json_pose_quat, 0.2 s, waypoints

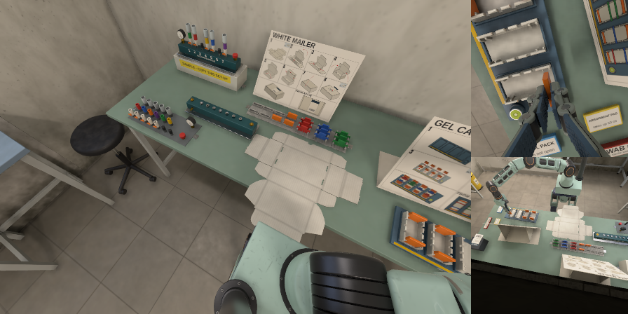R 406 -562 106, -1 1 -100, 100 -4 -1, 7. Base. Camera -21 168 702, 45 25 -86, 48 -88 0
{"arm": {"position": [0.406, -0.562, 0.106], "rotation": [0.006, -0.723, -0.691, 0.000], "gripper": 0.007}, "base": [0.000, 0.000, 0.000]}

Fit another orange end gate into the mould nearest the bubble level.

{"arm": {"position": [0.405, -0.561, 0.102], "rotation": [0.004, -0.723, -0.691, 0.004], "gripper": 0.000}, "base": [0.000, -0.001, 0.000]}
